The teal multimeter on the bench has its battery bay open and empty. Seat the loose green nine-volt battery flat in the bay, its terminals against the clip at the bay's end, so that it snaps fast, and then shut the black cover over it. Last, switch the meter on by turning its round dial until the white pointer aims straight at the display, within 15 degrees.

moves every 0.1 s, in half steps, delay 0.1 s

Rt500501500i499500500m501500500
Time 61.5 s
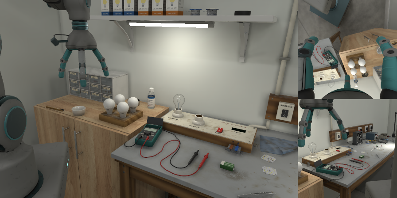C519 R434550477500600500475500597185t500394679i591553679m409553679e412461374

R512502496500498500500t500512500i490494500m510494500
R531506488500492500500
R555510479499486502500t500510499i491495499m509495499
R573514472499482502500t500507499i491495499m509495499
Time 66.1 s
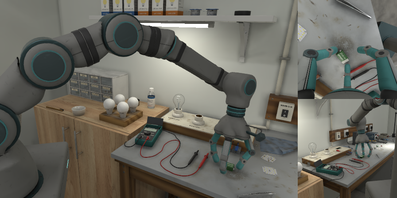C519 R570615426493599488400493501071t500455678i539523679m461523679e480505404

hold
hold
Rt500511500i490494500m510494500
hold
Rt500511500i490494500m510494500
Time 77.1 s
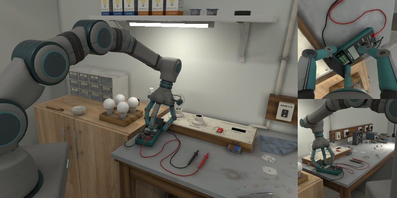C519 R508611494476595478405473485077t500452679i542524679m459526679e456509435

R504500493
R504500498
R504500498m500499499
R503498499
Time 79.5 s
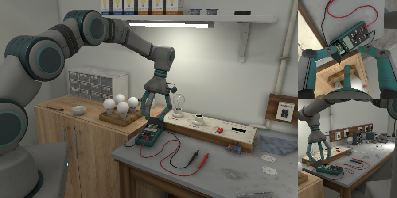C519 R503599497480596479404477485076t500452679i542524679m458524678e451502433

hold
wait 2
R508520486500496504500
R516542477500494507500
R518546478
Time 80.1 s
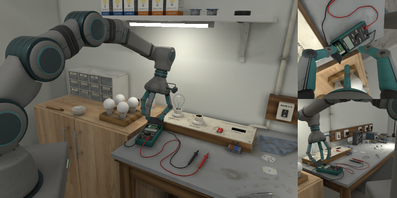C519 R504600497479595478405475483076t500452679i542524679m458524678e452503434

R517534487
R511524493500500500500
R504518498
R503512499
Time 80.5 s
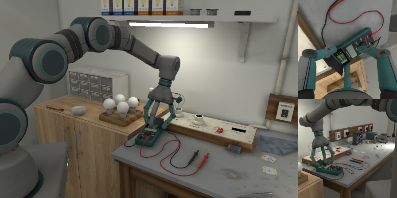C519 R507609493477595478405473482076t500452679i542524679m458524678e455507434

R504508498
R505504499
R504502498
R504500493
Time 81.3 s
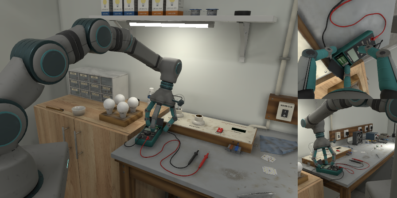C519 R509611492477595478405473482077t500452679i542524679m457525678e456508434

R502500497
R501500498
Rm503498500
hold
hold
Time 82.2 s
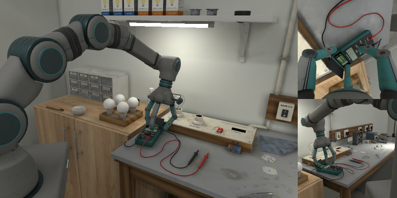C519 R508608492479596479404476485075t500452679i542524679m460523679e454504432

R476484516m499501500
R469498512m498501500
R475510506
R486514503
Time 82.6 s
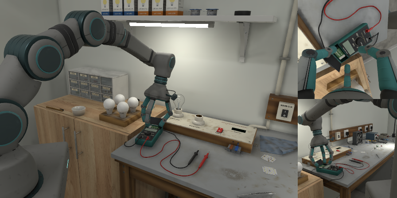C519 R503606494480596479404477486076t500452679i542524679m459524679e451502433

R489510503
R490500505
R495484504
R504468500
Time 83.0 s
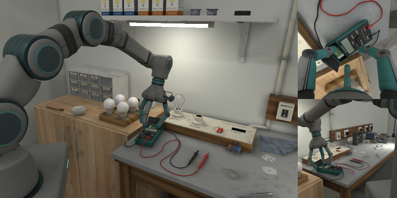C519 R500607495480596479404477486076t500452679i542524679m458524679e450502433

R513460506
R515464509
R511476509
R506486506
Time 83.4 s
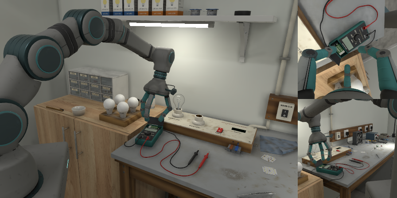C519 R503600496480596479404477486076t500452679i542524679m458524679e450501433

R502496504
hold
hold
hold
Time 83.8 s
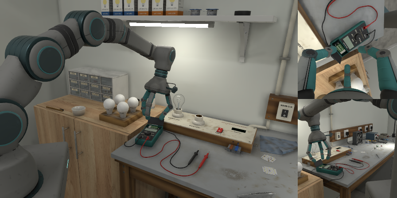C519 R503599497480596479404477486076t500452679i542524679m458524679e451502433

hold
R508520486502494501500
R516540474501490503500
R519544476501492503500
R517536484
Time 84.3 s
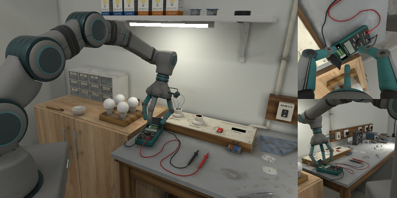C519 R506605494480595478405475481076t500452679i542524679m458524679e452503433

R511528490
R505522496
R505512499
R505506499
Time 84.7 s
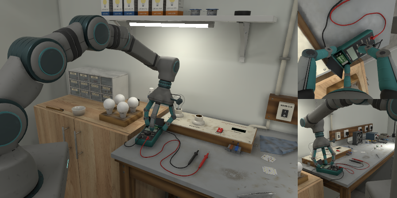C519 R508610492480595479405475480076t500452679i542524679m458524679e454506433

R505502499
hold
hold
hold
R498500503t500511500i490494500m511493499
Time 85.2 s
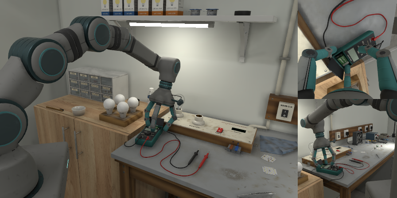C519 R509611492480596479405475480077t500452679i542524679m458524679e455506433

R499498506
R500500504t500501500i499499500m502499500
R501502503t500502498i498499498m506496497
Rt500508496i491495495m512491494
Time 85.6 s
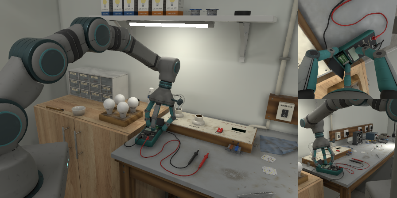C519 R509611493480596479405475480065t500458679i535520679m463523679e455507434

R500502500t500515494i483490492m519487491
Rt500514495i486492494m520487491
Rt500515495i491495496m521485491
Rt500514496i496498499m519482491
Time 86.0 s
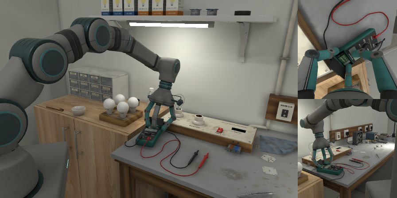C519 R508611493479596479405475481049t500461677i519511671m467526678e455507434

Ri498499500m518480491
hold
Rm517479490
hold
hold
Rm517478490
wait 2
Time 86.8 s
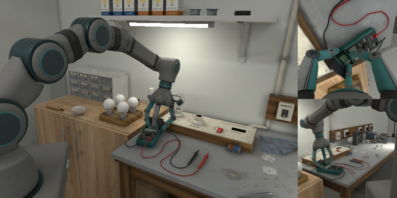C519 R508611493480596479405475480047t500461678i517510671m467526679e455507434

Rm516478490
hold
hold
Rm515477490
hold
hold
hold
Rm515476490
hold
hold
Rt500514495
Rm514476490
hold
hold
Rm514475490
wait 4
Rm513475490
R502500501501498498500t500508497m509487495
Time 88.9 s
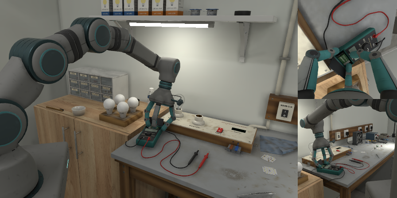C519 R508611493479596479405475480047t500461678i517510671m467525679e455507434

R503498502500490500500t500501500m501499500
R503498502502486501500t500498500i502501500m499501500
R501496498t500496500i504502501m497502500
R500492493t500491500i513508503m493503499
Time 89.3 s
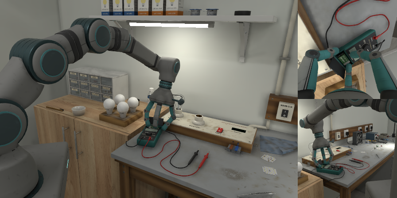C519 R509611493481596478407475473052t500458678i519511671m465526679e455507434

R500488493i517510506m493500500
R496482495t500497500i517510505m496498500
R487476494t500500501i512507504m499497500
R478478498i507504502m500498500
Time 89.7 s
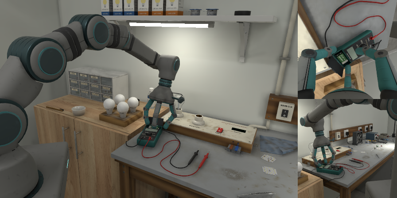C519 R508608492481596479407475473073t500452678i536521677m459526679e454505433

R469490505
R469504505i502501501m500499500
R482510503
R489512503
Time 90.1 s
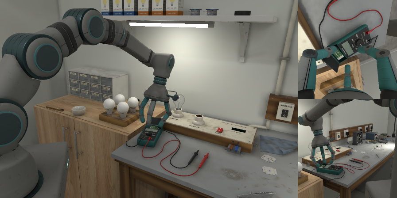C519 R502607492481596478407475473076t500452679i541524679m458524679e450501432

R488508504
R489494503
R499478502
R510466503500498500500
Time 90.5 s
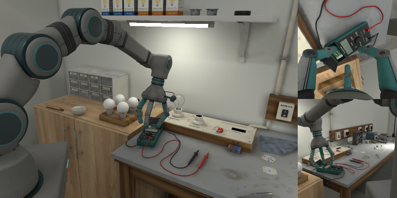C519 R500607493481596478407475473076t500452679i541524679m458524679e450501432

R514462508
R513468510
R509478508
R504490505
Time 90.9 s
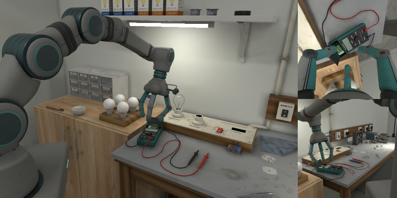C519 R503599495481596478407475473076t500452679i541524679m458524679e450500432

hold
hold
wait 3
R503512499500500493500t500511500i491494500m509495500
R505524496501498487500t500513500i490494500m510494500
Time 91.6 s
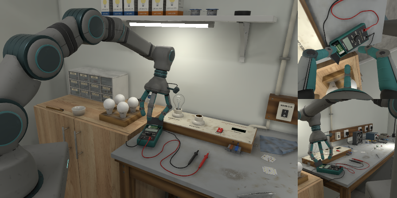C519 R504599495482596478407476473075t500453679i541524679m459524679e450501432

R503528495499500486500t500512500i489494500m510494500
R504524498498504487500i495497500m504497500
R501522498497504489500i496498500m504497500
R499520497498504492500t500506498i494496498m506496498
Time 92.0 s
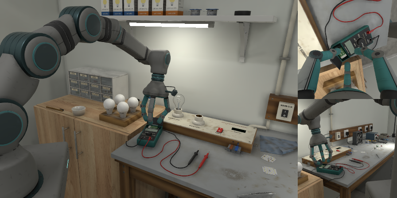C519 R505605495491597477405485474049t500467679i530517679m469518679e448500432

R498518499499502495500t500500499i499499500m502499500
R500512500t500499500
R500508500
R500506500
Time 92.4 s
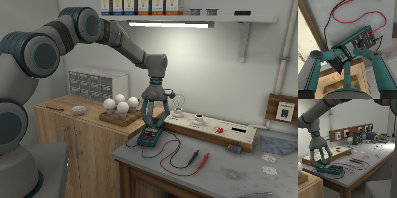C519 R505608494494597476404488475044t500468678i528516679m472516678e447500433

hold
R500502500
hold
hold
R501500498t500505500i495498500m504498500
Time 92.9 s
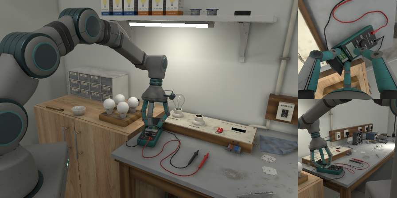C519 R505609494494597476404488475045t500467679i528516679m472516679e447501433

R501502498
R502504501t500505500i495497500m504498500
Rt500505500i496497500m504498500
Rt500501500i499499499m501499500
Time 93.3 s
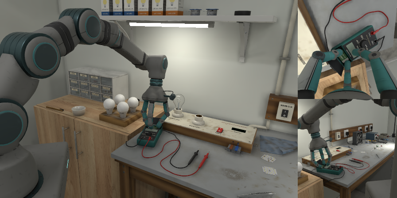C519 R505610495494597477404488475035t500473679i523514679m476515679e448501433

R500502500t500503498i495497497m505496498
Rt500506497i492496496m507495496
hold
R499496502
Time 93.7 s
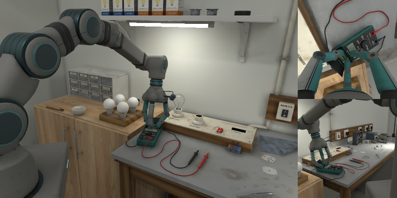C519 R505610495494597476404488475023t500477677i517510676m482511676e448501433

R499492502t500501499i500499500m500500501
R500488500t500501500i500499500m501500500
R500484500t500501500i499499500m501499500
R500482500t500496502i504503503m497502502
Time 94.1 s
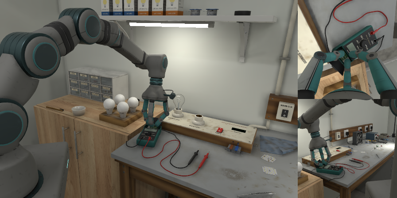C519 R505608495494597476404488475018t500480676i515508675m484510676e447501433

R500482500t500499501i500501501m500500501
R500482500t500497502i506504503m496502503
R500484500
hold
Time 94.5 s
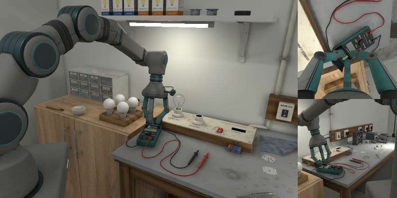C519 R505604495494597476404488475024t500477678i518511678m481511678e447499432

hold
hold
R503506499502498508500t500496500i503502500m496502500
R504512500504498516500
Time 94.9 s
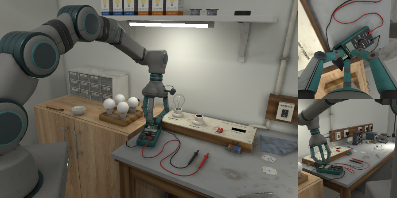C519 R505604495492597477404486475030t500475679i522513679m479512679e448500432

R507516500505500519500m497502500
R507516500506500518500
R504514500i501500500
R500514500501500503500
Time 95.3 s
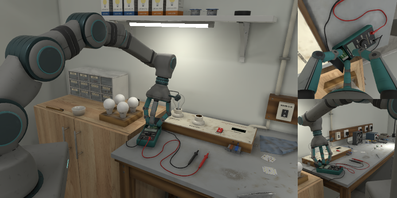C519 R506608495481596480407476474036t500472679i524514679m476514679e452504433

R496510500
R495504501
R495500501
R493498500
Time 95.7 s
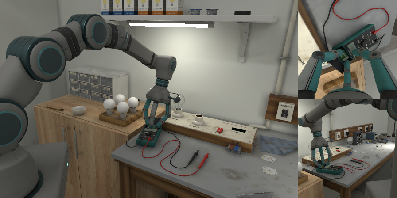C519 R505609495480596480407475474036t500472679i524514679m476514679e452505434

R497484501499500495500
R502472504498500492500
R505464510497498489500
R506466513497498489500
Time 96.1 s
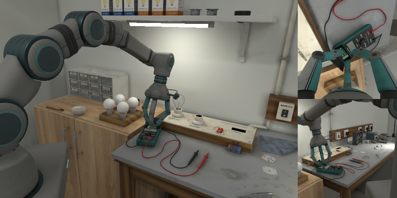C519 R505605496485597479406479474036t500472679i524514679m476514679e451503433

R506474513498500492500
R505488508
R501496503
R500498500
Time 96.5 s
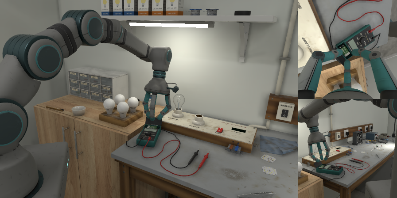C519 R506601498489597478405483474036t500472679i524514679m476514679e449502434

hold
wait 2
R497514489505498503500
R494528482509498505500
R496532484
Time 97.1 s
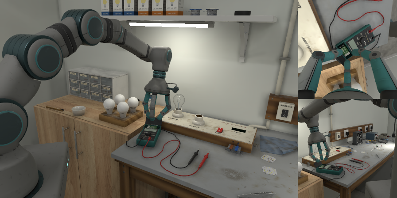C519 R506603496488597480405483472036t500472679i524514679m476514679e449500432

R496528491502500501500
R498524496
R498518499
R497510501
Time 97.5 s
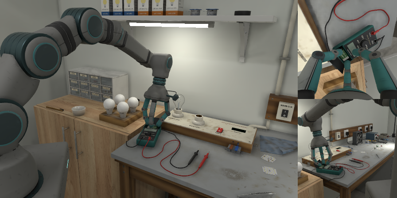C519 R505608495487597481406482472036t500472679i524514679m476514679e450501432

R495504501
R495502501
R497500501
R499486502
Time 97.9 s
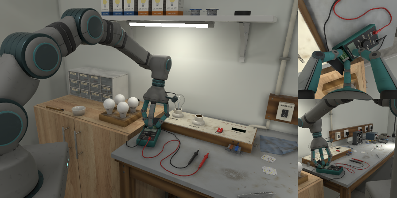C519 R504610495487597481406482472036t500472679i524514679m476514679e449501432

R502472504t500499501
R505462510499500497500
R506462513496500495500
R503472511496498495500t500501499
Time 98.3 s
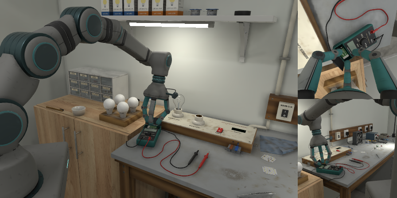C519 R505605496488597481405483472037t500471679i524514679m476514679e449500432

R500486507
R501494505
hold
hold
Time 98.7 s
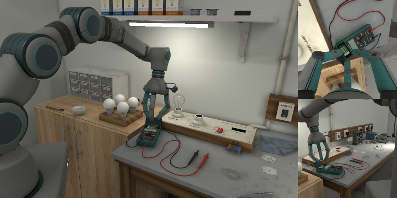C519 R505601498490597479405485472036t500472678i524514679m476514679e448500433

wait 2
R502490515499500497500
R505482531501500494500
R506488541501500494500
R506502541500500493500
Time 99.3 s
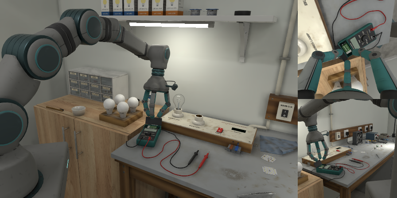C519 R506599502492598480405487471036t500472678i524514679m476514679e448502434

R504520528501500494500
R501530510504500498500
R497528489504500500500
R495516474505500499500
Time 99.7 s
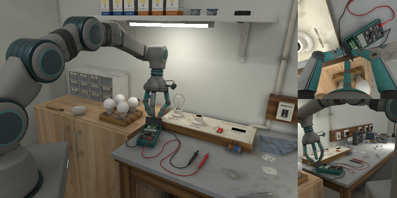C519 R507602508496598481405490471036t500472678i524514679m476514679e448507438

R493502465
R491500464
R493504465
R494510468
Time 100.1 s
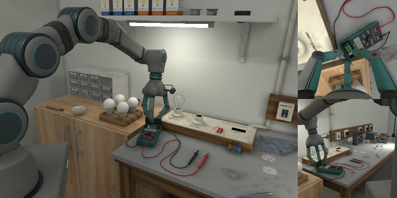C519 R505604500497599483405492471036t500472678i524514679m476514679e446498432

R495514474
R495516481
R497514486
R498512492
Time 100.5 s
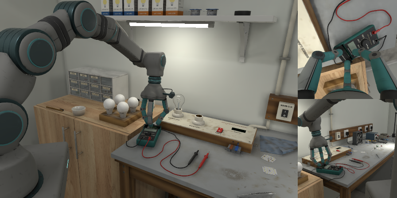C519 R504607495496598483405492471036t500472678i524514679m476514679e445496430

R499508495
hold
hold
R496488484505500499500t500499501
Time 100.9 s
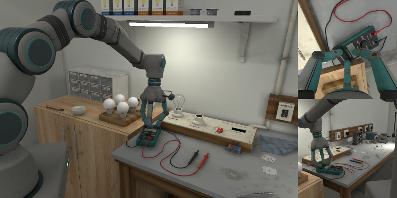C519 R504609494497599483405492471036t500473678i524514679m476514679e445496429

R491478464511500497500m499500500
R489476449515500498500
R486488438516500496500
R487498441516500496500
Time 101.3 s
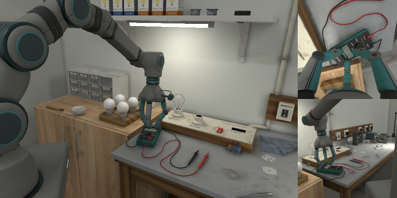C519 R502606487498600490405495471037t500471679i524514679m476514679e442487421

R489508453513500498500
R493514473505500499500
R497516489
R499516497500500500500
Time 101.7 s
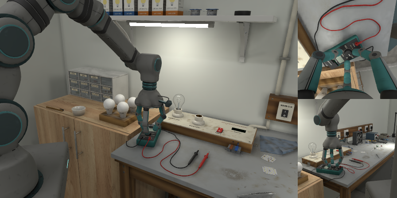C519 R500607478500600500404500470037t500472679i524514679m475514679e439480411

R500512500
R500506500
R500502500
hold
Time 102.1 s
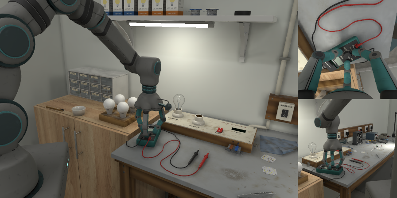C519 R500610477500600500404500470037t500472679i524514679m475514679e439480411

hold
Rt500506500i496498500m504498500
hold
Rt500506499i496497500m504498500
Rt500505499i495497500m504498500
Rm504498500
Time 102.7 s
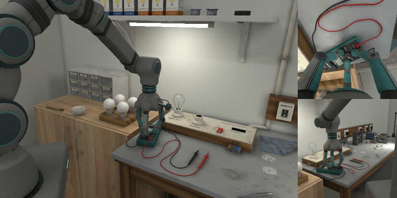C519 R500610477500600500404500470028t500477679i521512679m479512679e439480411

Rt500503499i496498498m503499498
Rt500505497i493496495m506496496
Rt500506497i492496495m507496496
Ri493496496
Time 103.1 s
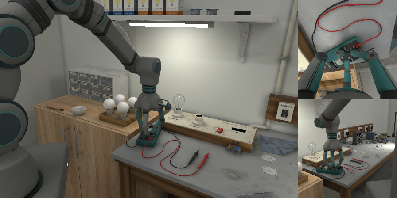C519 R500610477500600500404500470024t500479679i519511679m481511678e439480412

hold
R500498500500516500500
R500498500500546500500
R500498500500572500500
